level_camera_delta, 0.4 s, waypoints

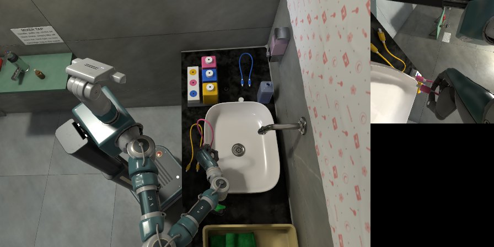R 3 1130 344, 37 48 79, -89 -5 45, 0, tips 18 37 106, 19 54 108, 6 45 62, -10 44 55, -22 42 50. Base. Camera 1348, -9 92 38, 100 10 0

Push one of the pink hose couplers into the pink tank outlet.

R468490606502468503500t501513493i502487492m500500500r500501499l500500500 B500500500
